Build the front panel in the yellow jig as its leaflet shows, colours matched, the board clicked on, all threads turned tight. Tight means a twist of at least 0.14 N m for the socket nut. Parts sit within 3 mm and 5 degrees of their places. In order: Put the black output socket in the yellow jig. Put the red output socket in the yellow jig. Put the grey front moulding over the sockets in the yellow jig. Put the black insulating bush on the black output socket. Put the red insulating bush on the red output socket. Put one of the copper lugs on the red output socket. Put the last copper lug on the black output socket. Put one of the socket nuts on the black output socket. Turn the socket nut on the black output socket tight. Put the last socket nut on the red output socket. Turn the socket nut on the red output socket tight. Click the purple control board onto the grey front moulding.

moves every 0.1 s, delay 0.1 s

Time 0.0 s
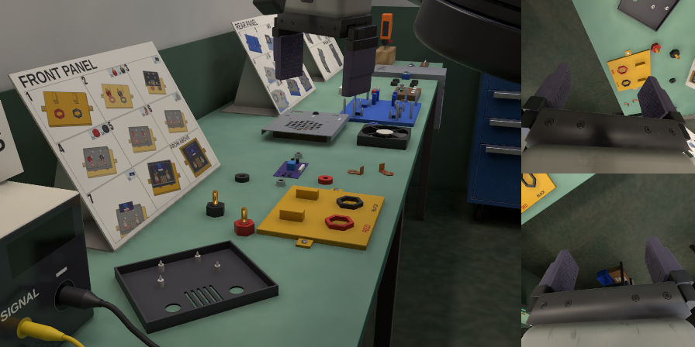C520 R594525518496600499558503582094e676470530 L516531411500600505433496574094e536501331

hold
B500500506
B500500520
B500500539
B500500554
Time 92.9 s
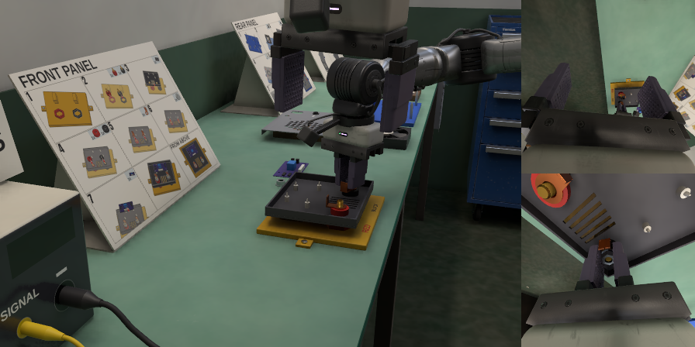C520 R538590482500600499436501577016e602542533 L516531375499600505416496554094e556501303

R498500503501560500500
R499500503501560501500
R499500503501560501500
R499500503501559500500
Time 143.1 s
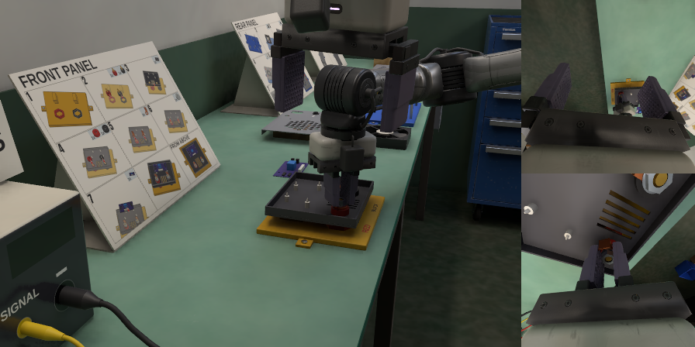C520 R531590462500600500598500517016e588550520 L516531375499600505416496554094e556501303

R501500501501556500500
R500500501501537500500
hold
R499500501
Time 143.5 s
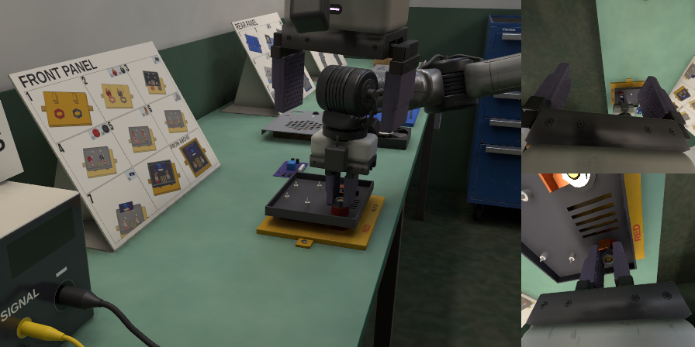C520 R531590462500600500590500456016e589553519 L516532374499600505416496554094e556501302

hold
R499500501500500501510
R499500501500500501507
hold
hold
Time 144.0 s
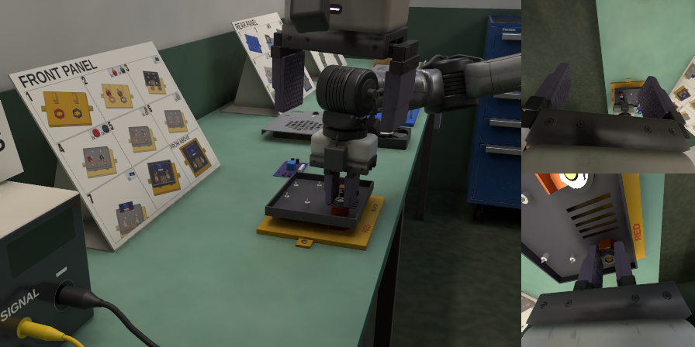C520 R531590462500600500589500455024e589553520 L516531375499600505416496554094e556501303

R500500500500496500500
R500500500500476500500
R499500501500455500500
R498500501500443500500
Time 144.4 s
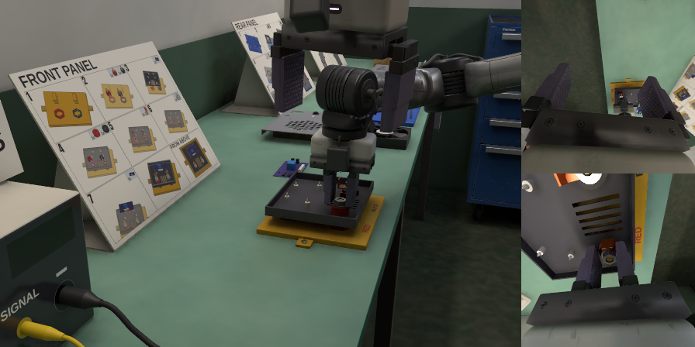C520 R531590462500600500597501475023e589553520 L516531375499600505416496554094e556501302

R498500500500441500500
R498500499500441500500
R498500498500441500500
R498500498500440500500e497490501
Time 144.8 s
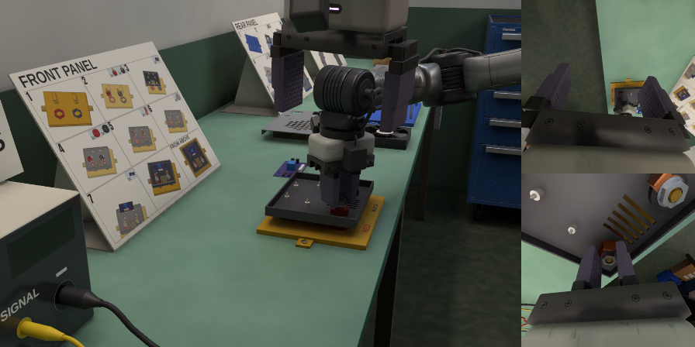C520 R530590462500600500584500554023e588550520 L516531375499600505416496554094e556501303

R499500498500440500500
R499499499500441500500
R500500498500441500500
R500500498500441500500
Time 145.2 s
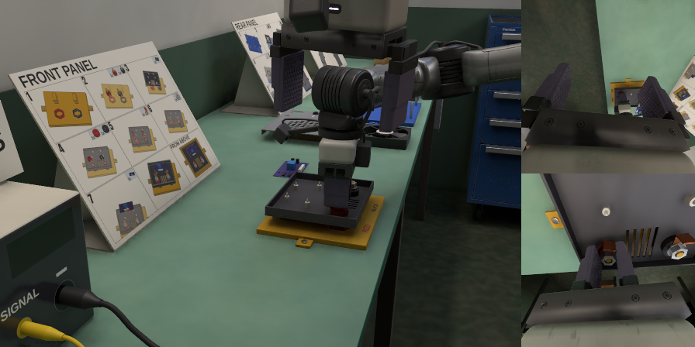C520 R530590462500600500515500599023e587547520 L516531375499600505416496554094e556501302

R501500498500441500500
R501500498500441500500
R501500498500440500500
R501500498500440500500
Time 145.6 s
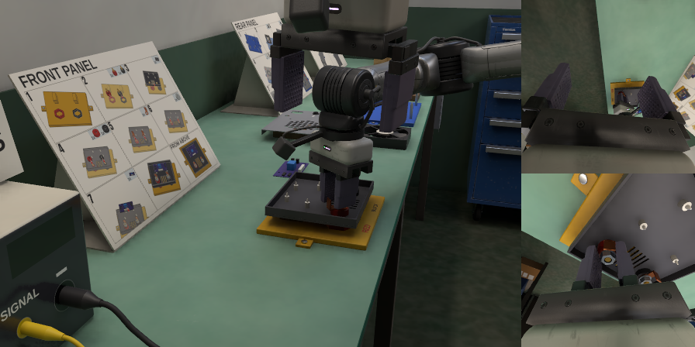C520 R530590461500600500429500571023e586544520 L516531375499600505416496554094e556501302

R502500499500441500500
R502500500500441500500
R502500500500441500500
R502499500500441500500
